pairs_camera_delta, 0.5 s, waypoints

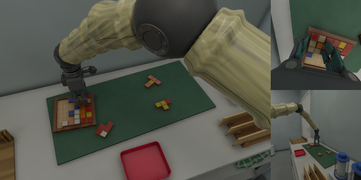R -226 28 864, -1 63 78, 21 76 -62, 54. Camera 735, 1 -64 -77

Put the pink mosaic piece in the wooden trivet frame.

position x=+4 y=-12 z=-13 rotation rx=+0.0 ry=-0.2 rz=-0.2
